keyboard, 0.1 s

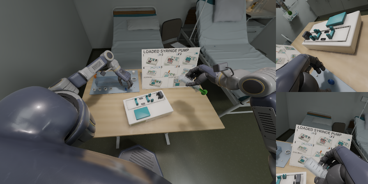R 249 357 326, -44 88 19, 15 -14 98, 25, tips 15 26 124, 21 66 125, 4 65 125, -12 64 122, -28 62 109. L -97 569 472, 0 100 0, -92 0 39, 46, tips 15 -16 125, 24 -77 125, 6 -77 125, -10 -40 66, -21 -39 60. Base. Head 26 54. Camera 1495, 0 81 58, 100 0 0

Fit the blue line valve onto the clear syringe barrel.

R> x15 L> f3 x3 thumb 0 -3 0 index -1 3 0 middle 0 3 0
